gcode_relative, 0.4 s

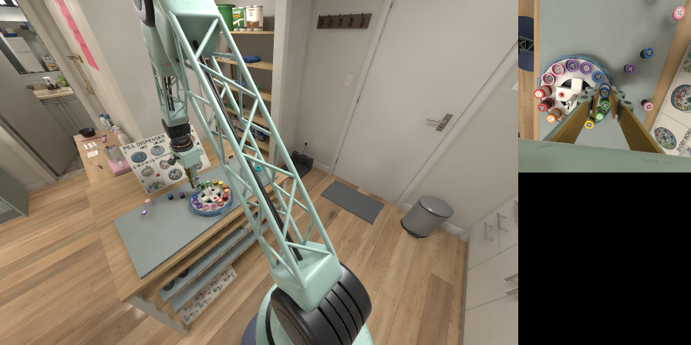R 762 -76 101, 0 0 -100, 100 7 0, 25. Base. Camera 41 150 746, 55 -54 -63, -70 -71 0

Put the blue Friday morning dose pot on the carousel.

G91 G1 X-0.2 Y0.0 Z-8.3 A0.0 B0.0 C0.0 S20.0
